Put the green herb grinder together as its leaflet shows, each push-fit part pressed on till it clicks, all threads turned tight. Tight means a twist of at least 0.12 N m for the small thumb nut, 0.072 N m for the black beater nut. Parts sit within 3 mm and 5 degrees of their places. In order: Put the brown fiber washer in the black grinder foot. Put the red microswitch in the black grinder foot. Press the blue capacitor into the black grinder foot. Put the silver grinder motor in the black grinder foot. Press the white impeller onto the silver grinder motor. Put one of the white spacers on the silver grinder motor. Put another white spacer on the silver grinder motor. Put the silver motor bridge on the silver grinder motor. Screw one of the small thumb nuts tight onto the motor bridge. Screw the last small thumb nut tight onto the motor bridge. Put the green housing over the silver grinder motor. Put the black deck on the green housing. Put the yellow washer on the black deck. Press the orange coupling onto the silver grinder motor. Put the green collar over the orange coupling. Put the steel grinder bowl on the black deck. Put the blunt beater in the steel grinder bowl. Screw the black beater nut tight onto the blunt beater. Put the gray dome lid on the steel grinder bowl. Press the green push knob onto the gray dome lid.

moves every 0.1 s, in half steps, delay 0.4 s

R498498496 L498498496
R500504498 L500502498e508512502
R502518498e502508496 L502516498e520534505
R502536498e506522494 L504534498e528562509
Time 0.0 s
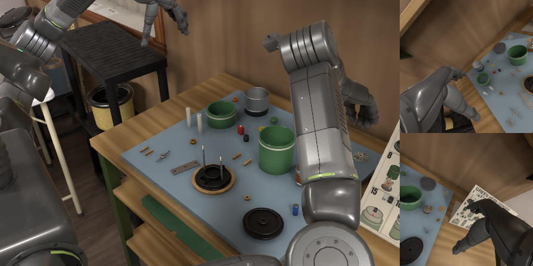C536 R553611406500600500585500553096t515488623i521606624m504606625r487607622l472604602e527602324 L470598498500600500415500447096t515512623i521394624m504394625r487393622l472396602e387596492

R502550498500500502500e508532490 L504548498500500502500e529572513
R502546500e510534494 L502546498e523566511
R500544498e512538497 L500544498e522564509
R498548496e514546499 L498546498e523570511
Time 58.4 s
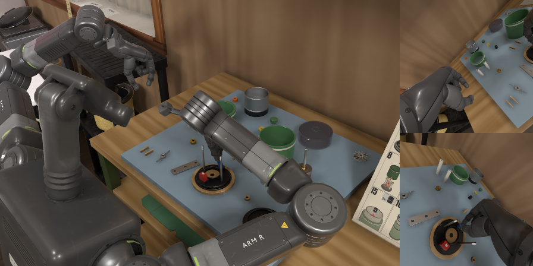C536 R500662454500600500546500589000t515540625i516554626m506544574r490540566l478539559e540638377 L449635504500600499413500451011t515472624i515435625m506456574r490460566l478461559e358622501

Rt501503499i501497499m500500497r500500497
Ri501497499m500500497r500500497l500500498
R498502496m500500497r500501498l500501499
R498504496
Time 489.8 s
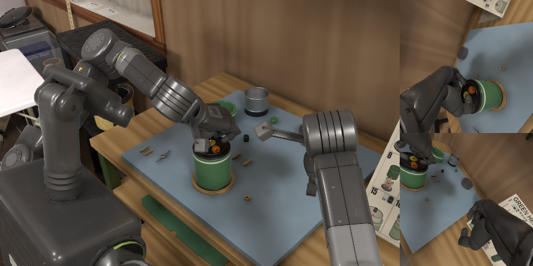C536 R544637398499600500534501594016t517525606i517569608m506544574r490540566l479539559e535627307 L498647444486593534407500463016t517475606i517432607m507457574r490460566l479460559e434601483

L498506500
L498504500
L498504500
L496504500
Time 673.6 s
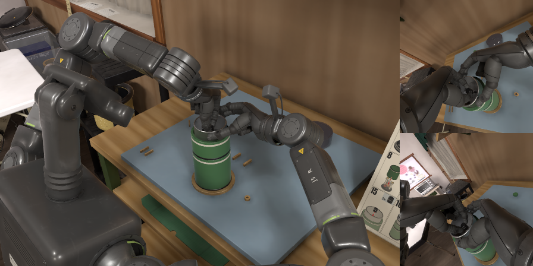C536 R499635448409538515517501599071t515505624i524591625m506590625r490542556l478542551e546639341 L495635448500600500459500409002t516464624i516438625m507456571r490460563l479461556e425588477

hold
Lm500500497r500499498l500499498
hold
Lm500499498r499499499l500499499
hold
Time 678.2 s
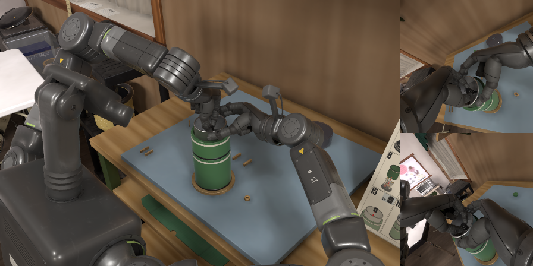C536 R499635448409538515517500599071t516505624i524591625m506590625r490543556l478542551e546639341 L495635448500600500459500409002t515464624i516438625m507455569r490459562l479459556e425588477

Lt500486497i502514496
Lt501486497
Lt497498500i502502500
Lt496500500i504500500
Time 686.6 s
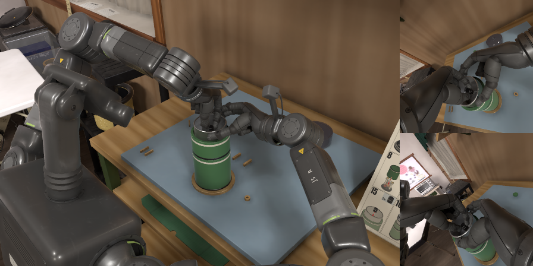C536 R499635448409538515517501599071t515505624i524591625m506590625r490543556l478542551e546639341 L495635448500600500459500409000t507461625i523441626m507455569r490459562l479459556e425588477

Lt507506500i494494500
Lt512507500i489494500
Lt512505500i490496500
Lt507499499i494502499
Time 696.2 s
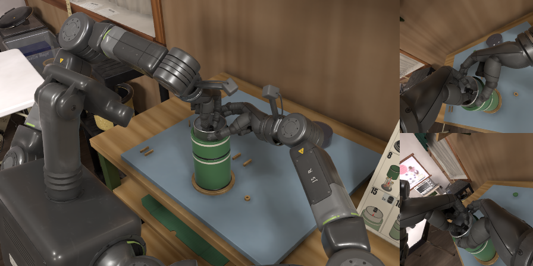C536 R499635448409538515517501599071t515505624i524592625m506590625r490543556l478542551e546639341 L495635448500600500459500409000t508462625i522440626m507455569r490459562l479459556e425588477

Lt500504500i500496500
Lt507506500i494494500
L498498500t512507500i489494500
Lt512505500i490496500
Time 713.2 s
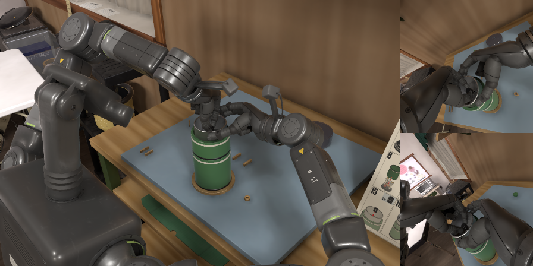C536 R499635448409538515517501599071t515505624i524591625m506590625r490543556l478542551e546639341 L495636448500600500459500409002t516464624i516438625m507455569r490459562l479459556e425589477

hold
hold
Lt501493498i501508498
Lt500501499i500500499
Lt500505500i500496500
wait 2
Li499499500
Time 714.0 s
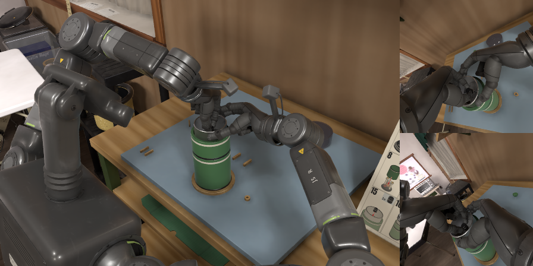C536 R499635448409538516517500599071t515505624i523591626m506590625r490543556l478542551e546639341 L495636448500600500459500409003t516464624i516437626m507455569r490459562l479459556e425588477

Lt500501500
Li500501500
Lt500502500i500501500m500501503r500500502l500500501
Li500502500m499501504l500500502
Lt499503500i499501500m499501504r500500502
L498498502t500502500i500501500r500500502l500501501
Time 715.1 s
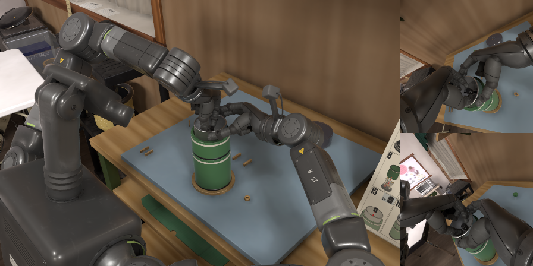C536 R499635448409538516517500599071t515505624i523591626m506590625r490543556l478542551e546639341 L495636448500600500459500409009t515470624i515435626m506457574r490459565l478460558e425589477

hold
Lt500496500i500506500
hold
Lt500496500i501507499
Lt500499500i500501499
Lt501486496i503517494m500500499r500500498l500500499
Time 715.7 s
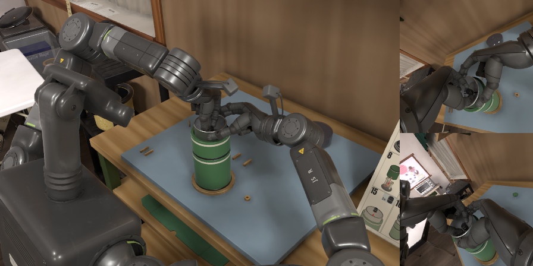C536 R499635448409538516517500599071t515505624i523591626m506590625r490543556l478542551e546639341 L495636449500600500459500409009t515471624i516436626m506457574r490460566l479461560e425589478

Lt503471488i506530486m500500497r500500497l500500497
Ri500490500m500491499 Lt505462480i508540477r500500497
Li508538477m500500497r500500497l501499497
L496498500500510500500t505462480i508539477m500500497r500500497
L498498500500528500500m500500497r500500497l501499498
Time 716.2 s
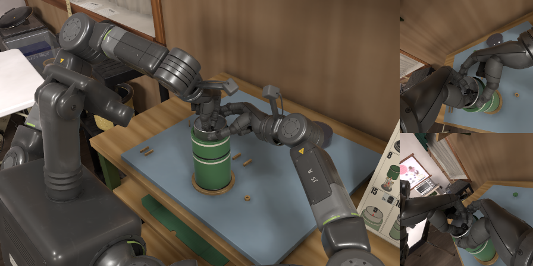C536 R499635448409538515517500599071t515505624i523591626m506590625r490543556l478542551e546639341 L495636449500600500459500409003t515466624i516442625m506456573r490460565l479461558e425589478

L498498500500544500500m500500497r500500497l500500498
L496498502500550500500e472518537
L496498500498544500500m500500497r500499497l500500498
L498498500498530500500
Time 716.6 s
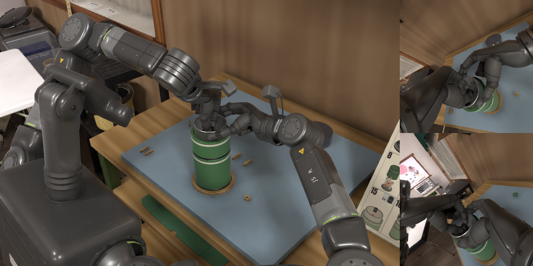C536 R499635448409538516517501599071t515505624i524591625m506590625r490543556l478542551e546639341 L495636448500600501451500413002t515465624i516441626m506456569r490460561l479460555e424590479

L498498500500520500500i508540476m500500497l500499498
L498498500500518498500m500500497r499499499
L498498500500516500500
L498498500500516500500
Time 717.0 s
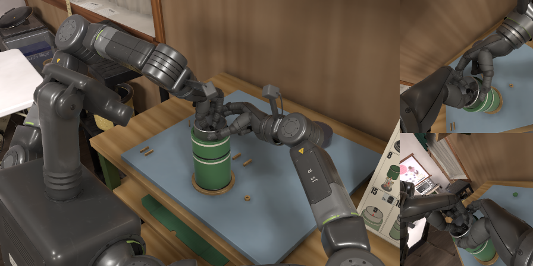C536 R499635448409538516517501599071t516504624i524591625m506590625r490543556l478542551e546639341 L495636449500600500428500430002t516465624i516441626m506456566r491459558l479460553e419593485

L498498500500524500500m500499499r500499499l500499499
L498498500498536500500
L498498500498546500500
L498498500500550500500
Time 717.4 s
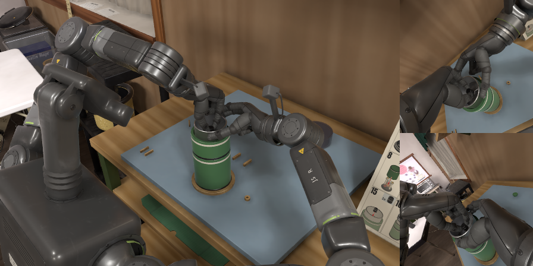C536 R499635448409538516517501599071t516504624i524591625m506590625r490543556l478542551e546639341 L495636449500600501421500439002t517465624i516441626m506456563r490459557l478459551e418595488

L498498498500544500500e485526523
L498498498500532500500t500464480r500499500
L498498500500520500500t499467483i508537479
L498498500500516500500t499464481i509540476
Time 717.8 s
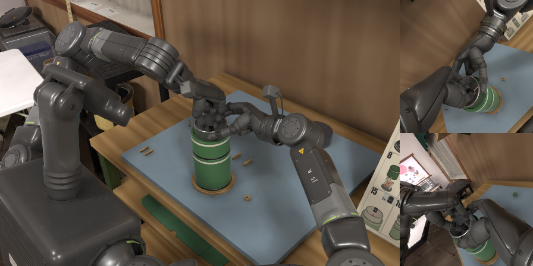C536 R499635448409538516517501599071t516504624i524591625m506590625r490543556l478542551e546639341 L495636449500600500408500460002t519465624i516441626m506455562r490458556l478458551e416599492

L498498500498516500500
L498498500498516500500t498464481
L498498500500514500500i509540475
hold
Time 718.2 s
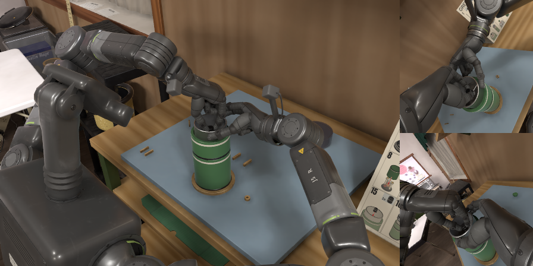C536 R499635448409538516517501599071t516504624i524591625m506590625r490543556l478542551e546639341 L495636449500600501402500481001t520464624i516441626m506455562r490457556l478458551e413604496

hold
hold
Lt497481493i504522491
Lt500499500i500501500
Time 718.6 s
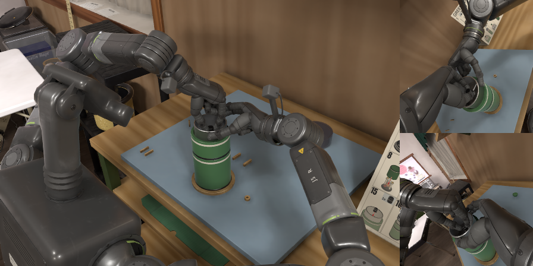C536 R499635448409538516517501598071t516504624i524591625m506590625r490543556l478542551e546639341 L496636449500600501400500490001t520464624i516442625m506455562r490457556l478458551e413606497

Lt500501500i500499500
Li500498500
Lt500501499i500498499
Lt499502499i499498499
Lt497504500i499497500m500501504r500502503l500501503
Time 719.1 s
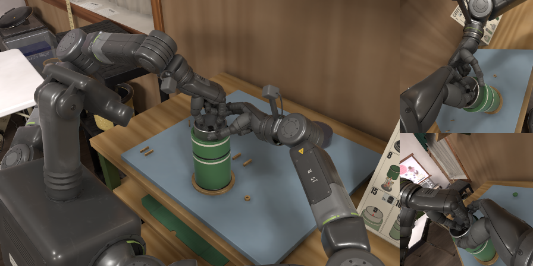C536 R499635448409538516517501599071t516504624i524591625m506590625r490543556l478542551e546639341 L496636449500600501401500490003t520466624i516441626m506455562r490457556l478458551e413606497

Lt495503500r500503504
L496498500500480500500t496502501m500501508r500500505l501502506
L496498500500442500500t498500501m500500505r500501504l500501503
L496498498500414500500m500500503r500500502e523438449
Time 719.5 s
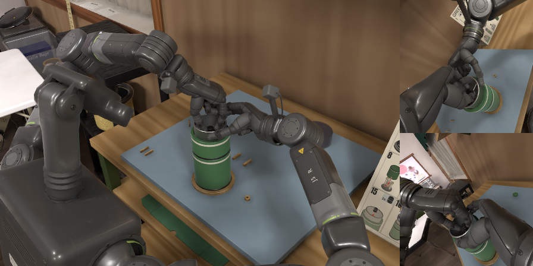C536 R499635448409538515517501599071t515504624i524591625m506590625r490543556l478542551e546639341 L496636449500600501400500490008t520469623i515438625m506455562r490457556l478458551e413606497

L498496496500400498500m500500502r500500502l500500502
L498496498500400498500t499500500m500500502r500500502
L498498498500400500500m500500502r500501503
L498498500502420500500m500500502r500500502l501500502e543464438
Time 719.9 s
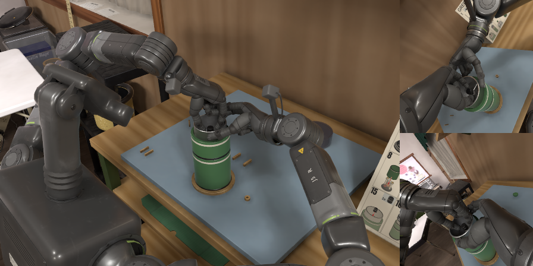C536 R499635448409538515517501599071t515504624i524591625m506590625r490543556l478542551e546639341 L495636449499600500403499474010t516471624i515436626m506457570r490459562l478460556e414603495

L498498500502458500500m500500502r500500502
Lm500500502
hold
hold
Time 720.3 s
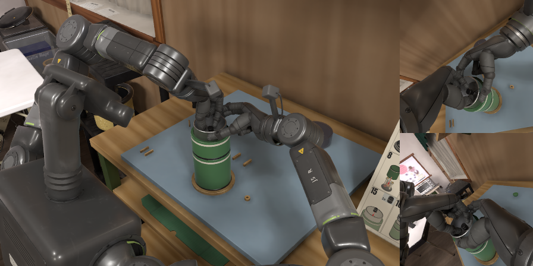C536 R499635448409538515517501599071t515504624i524591625m506590625r490543556l478542551e546639341 L495636448500600500449500414010t515471625i515436626m507457572r490460565l478460558e424589479

hold
hold
hold
Lt500494500i501506500
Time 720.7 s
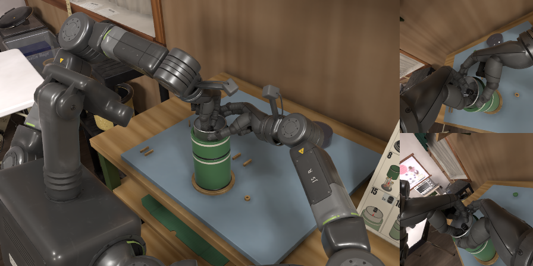C536 R499635448409538515517501599071t515504624i524591625m506590625r490543556l478542551e546639341 L495636449500600500459500409010t515471625i515436626m507457574r490460566l479460559e425589477

hold
Lt500494500i501506500
Lt501491497i501510497
Lt503473489i505527488m500500497r500500497l500500498
Lt506459477i509540475
Lt507455472i510543470m500500497r500500497l501500497
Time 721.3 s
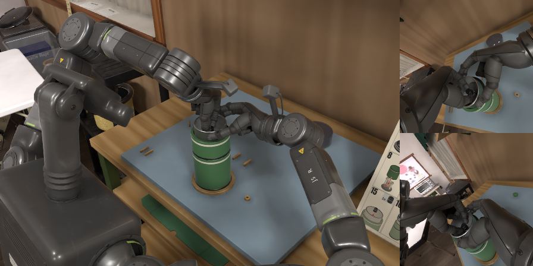C536 R499635448409538515517501599071t515504624i524591625m506590625r490543556l478542551e546639341 L495636449500600501458500409005t515467625i516439626m507457574r490460566l479460559e425589477

Lt507454472i510544470m500500497r500500497
L496496500500508500500m500500497r500500497l501500498
L498496502500524500500t508456473i511545469m500500497r500500497l500500498
L498498502500538500500m500500497r500500497l500500498
L498498502498546500500
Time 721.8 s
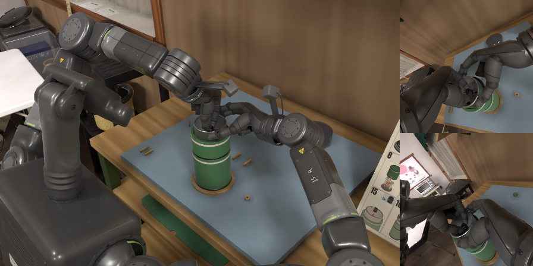C536 R499635448409538515517501599071t515505624i524591625m506590625r490543556l478542551e546639341 L495636448500600500458500409001t514464624i516441625m507457571r490460563l479460557e425589477

L498498502498546500500m500500497r500499497l500499498
L498498500500546498500e476522533
L500496500500540498500
L500496500500528500500t501458474i511546469m500499498r499499499l500499499
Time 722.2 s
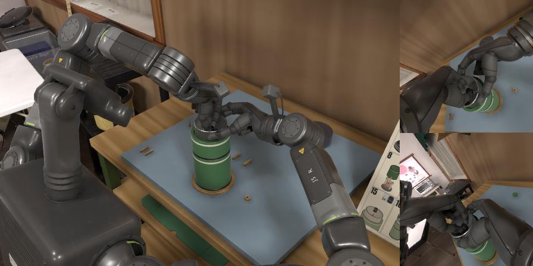C536 R499635448409538516517501599071t516505624i524591625m506590625r490543556l478542551e546639341 L495636448499600501442500418000t517464624i516440625m507456567r491460559l479460554e423590481

L500496498498520500500
L500496498498516498500
L500498498500516498500t498459474i511547468r500499499
L500498498500516500500
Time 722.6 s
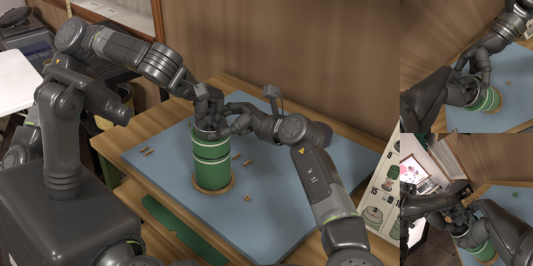C536 R499635448409538516517501598071t516505624i524591625m506590625r490543556l478542551e546639341 L495636449499600501421500439000t522463624i516440625m507456564r490459557l479459552e418595488

L502496498500516500500
L502496498498516500500t497459475l500500499
L500496500500516500500
L500498502500516500500
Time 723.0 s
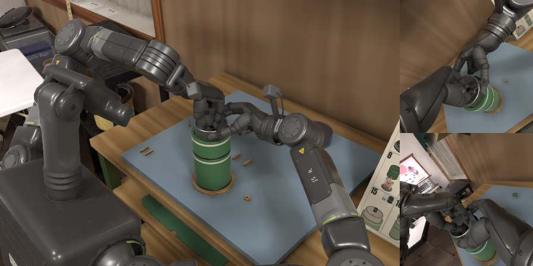C536 R499635448409538516517501598071t516505624i524591625m506590625r490543556l478542551e546639341 L495636449500600501415500448000t522462623i515440625m507455563r490458556l478458551e417597490

L500498502498514498500
L498498502498514498500
L498496502500522500500t497460475i510547467r500499500e491512512
Rt500515499i499485500m499490499 L498498502500534500500t501468478i509538473
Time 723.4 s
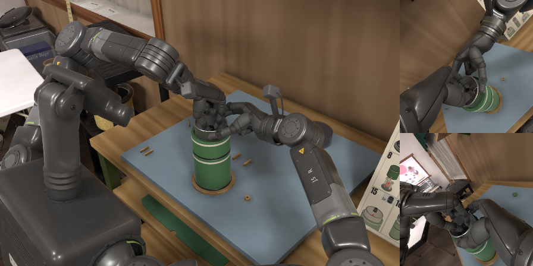C536 R499635448409538516517501598071t516505624i524591625m506590625r490543556l478542551e546639341 L495636449499600501409500458000t520462623i515440625m507455563r490458556l478458551e416599492

L498498502500532500500
hold
Rt502517498i499488500
Lt498474483i508535477m500499499
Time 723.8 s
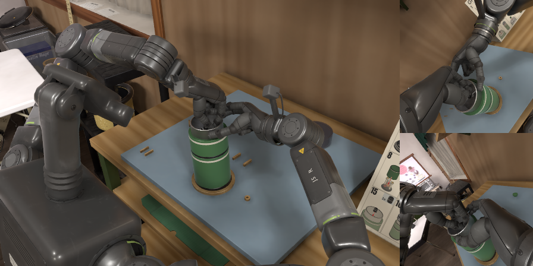C536 R499635448409538516517500599065t515509624i524591625m506589625r490543556l478542551e546639341 L496636448500600500404500472000t522452620i517447623m507455563r490457556l478458551e414602495

R496498500 Lt496480489i506529484r499500499l500499500
Lt496481490i506528485
L496498500t496480489i506528484
Lt496478488i506529483
hold
Rt501511500i500493501m500495500 Lt497479488i506527484m500501501r500500501l500501501
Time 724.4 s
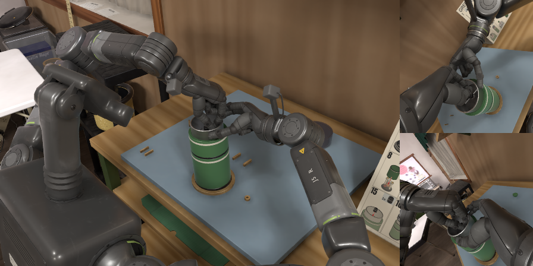C536 R499634448409538516517500599064t515509624i523590625m506587625r490543556l478542551e546639341 L496636449500600500402500480000t523452620i517448624m507454562r490457555l478458550e414604496

Rt500502500i500498500m500499500 Lt495491494i503515492m500502503r501501503
Rt500499500i500501500m500501500 Lt493509501i499497500m499501508r501503505l501501504
Rt500499500i500502500m500502500 Lt493519503i498486502m499502508r500501506l501502507
R496498500t500498500i500502500m500502500 Lt493520504i497484503m499500508r500501504
Rt500497500i500501500m500502500 Lt491519504i497483503m500500505r500500502l501501504
Rt500491500i500505500m500505500r500499502l500499501 Lt492511501i498488501r500500502l501501502
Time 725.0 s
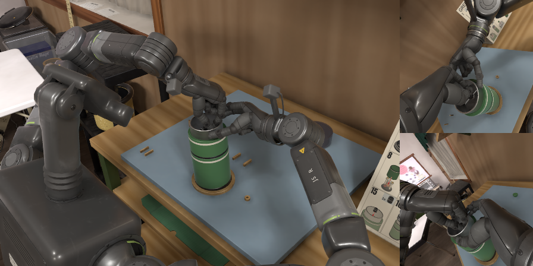C536 R499634448409538515517500599065t515509624i524590625m507587625r490543556l478542551e546639341 L496636448500600500402500479000t523453621i517448624m507456563r490457557l477458551e414604496

Rt501490500i500507500m500508500r500500504l501497503 Lt498501500i499496500r500500502
Ri500504500m500507500r500499504l500499504 Lr500500502l500500501
Rt500498500i500499500m500501500r500497504l500499503 Lt500500501i499498500r500500502
Rt500501500i500497500r500497504l501499505 Lt500500501
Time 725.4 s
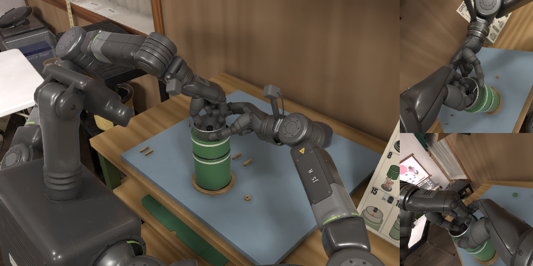C536 R499635448409538515517501599073t514504624i524594625m506592625r490543556l478542551e546639341 L496636449500600500402500479014t515474624i515433627m506456574r490459563l479461558e414604496

Rt500502500r500499505
Rl501500504 Lt501499501i500499500
Rr500500502 Li500499499
Rr500500501l500500501 Li500500499
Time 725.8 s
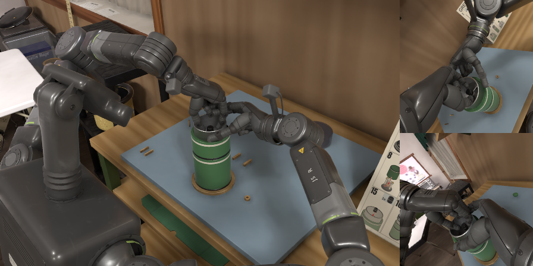C536 R499634448409538515517501599088t515495624i524599625m506599625r490541561l478540555e546639341 L495636449500600500402500479013t514472624i515433626m506457574r490459565l479461560e414604496

Lt500500499
Lt500500499
hold
Lt500497499
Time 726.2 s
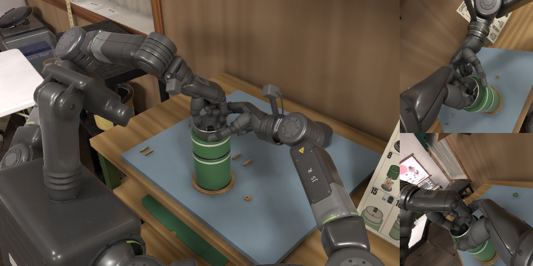C536 R499634448409538515517501599084t515497624i524597625m506597625r490540566l479539559e546639341 L495636449500600500402500480012t515472625i515434626m506456574r490459566l479461560e414604496

Lt501490498i501506499m500500498r500500498l500500498
Lt501485496i502513497m500500497r500500497l501500497
Lt501486496i502513496m500500497r500500497
Lt501492498i501506499m500500497r500500497l501499497
Lt500499500i500499500m500500497r500500497
Li500498501m500500497r500500497l500500498
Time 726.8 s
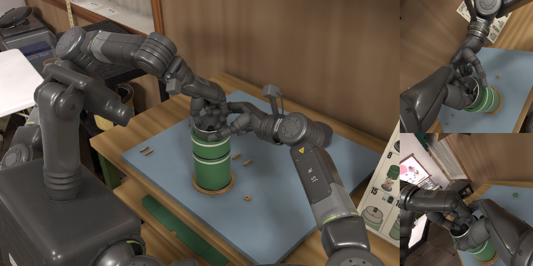C536 R499634448409538515517501599084t515497624i524597625m506597625r490540566l479539560e546639341 L496636449500600500402500480007t515468623i515435625m506456574r490459565l478461559e414604496

Lt499500500m500500497r500499498l500499498
R500498498 Lm500500499r500499500l500500499
Lt500501500i500499500m500500501r500500501l500500501
Lt500505500i499498500m500500507r500501507l500501506
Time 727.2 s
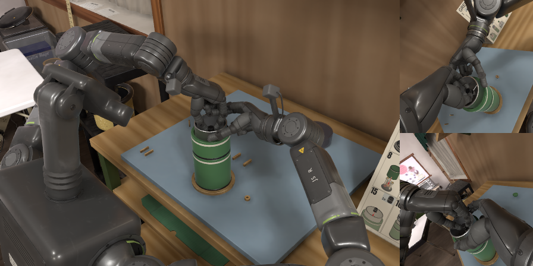C536 R499634448409538515517501599084t515497624i524597625m506597625r490540566l479539560e546639341 L495636449500600500402500480004t516466624i516438625m506456569r490459561l479460555e414604496

hold
hold
R494498500t500502500i500498500m500499500 L498498500500490500500
R490498500t500506500i500494500m500495500 L496498500500480500500
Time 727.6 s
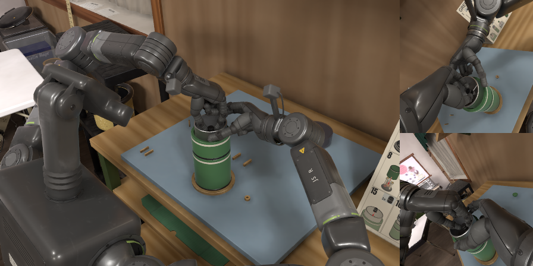C536 R499634448409538515517501599084t515497624i524597625m506597625r490540566l479539560e546639341 L496636449500600500402500480006t515468624i516437625m507456568r490459561l479460555e414604496

Rt500506500i500494500m500495500 L496498500500470500500
R494498500t500506500i500494500m500495500 L496500500500464500500
Rt500501500i500501500m500495500 L498498500500460498500
R496498500i500501500m500499500 L498498500500460498500t500499500i500502500
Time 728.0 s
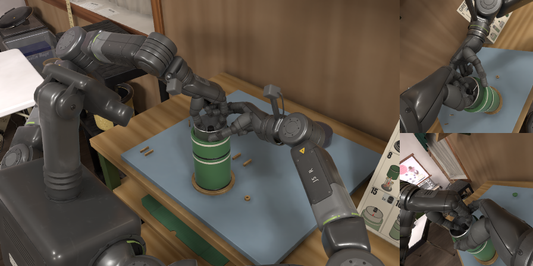C536 R499634448409538515517501599083t515498624i524596625m506597625r490540566l479539560e546639341 L496636449500600500403500477011t515471624i515435625m507456574r490460566l479461560e414603496

Rt500510501i500494501m500497500r500500499l500500499 L496498500500460500500t501490498i502510497m500500498r500500498l500500498
Rt500520500i500489501m500492500r500500497l500500497 L496500500500462502500t502482495i503518494m500500497r500500497e515472471
Rt501527498i499486500m500488499l501500497 L496498500500460500500t500502501i499496501m500500501r499500500l500501500
Rr500500497 L498498500500462500500t500505502i498493502l500500501
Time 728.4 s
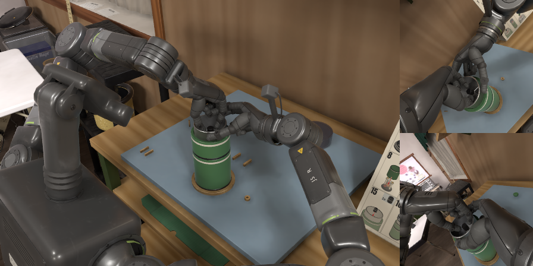C536 R498634448409538515517501599074t515502624i524592625m506591625r490540566l479539560e546639341 L495636449500600500411500455011t515472624i515435625m507456574r490460566l479461560e416599492

Rr500500497l501501497 L498500500500466500500i498492502r500500502
Rr500500497 L498500500500474500500i499497500
Rt501524498r500500497l500500498 L496498500502484500500i500499500
Rr500500497l500500498 Lt500499499
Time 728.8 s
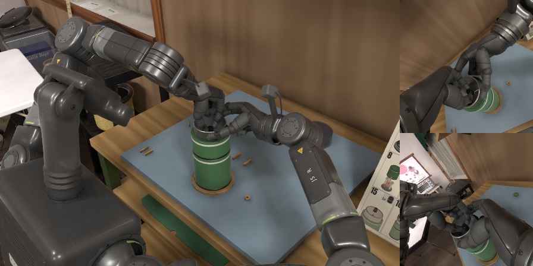C536 R498634448409538515517501599071t515504624i524591625m506591625r490540563l479539557e546639341 L495636449500600500427500432005t515468623i516441624m507456572r490460564l478461558e419594486

hold
hold
Rr499501498l500501499 Li500501500
hold
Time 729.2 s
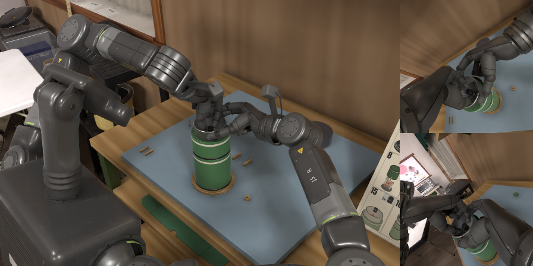C536 R498634448409538515517501599071t515505624i524591625m506591625r491540560l479540554e546639341 L495636449500600501441501419012t515472625i515435625m507456575r490460566l478461559e422591482

hold
Rr500502499l500501499 Lt500496500i500505500
hold
Lt500496500i501506500
Lt500501500i501506500
Lt500493498i501508497m500500499
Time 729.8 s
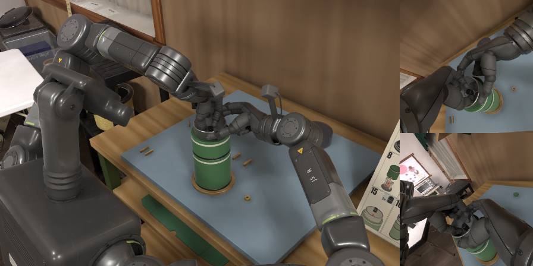C536 R498634448409538515517501599071t515505624i524591625m506591625r490541557l478541552e546639341 L495636449500600501441501419010t515471624i515436626m507456575r490460566l478461559e422591482

Lt502477492i504522490m500500497r500500497l501500498
Lt505464483i507534481
Lt506461480i508536478m500500497r500500497l501500497
Li507537477m500500497r500500497
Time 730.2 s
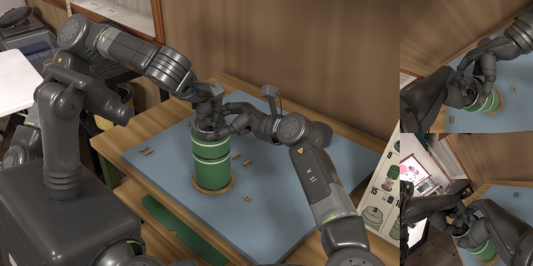C536 R498634448409538515517501599071t515505624i524591625m506591625r490542556l478542551e546639341 L495636449500600501441501419006t515469624i516441626m507456575r490460566l478461559e422591482

Lm500500497r500500497l500500498
Lt506462480m500500497r500500497l500500498
Lm500500497r500500497l500499498
L498498500498506500500
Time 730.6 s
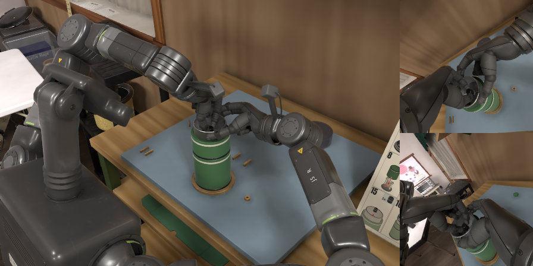C536 R498634448409538515517501599071t515504624i524591625m506591625r490542556l478542551e546639341 L495636449500600501441501419002t515466624i516443625m507456570r490460562l479461556e422591482

L498498500498516500500m500500497r500499497l500499498
L498498502500524500500
L498498502500528500500m500500497l500499498
L498498500500528500500m500499498r499499499
